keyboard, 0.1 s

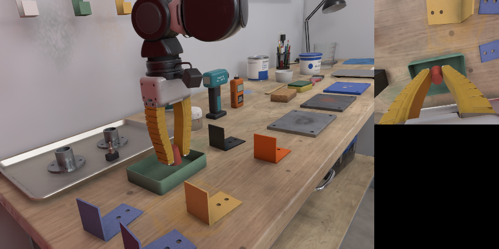R -46 237 500, 0 100 0, -66 0 -76, 23. Camera 279, -3 32 95, 100 8 0

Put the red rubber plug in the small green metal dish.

> f8 x18
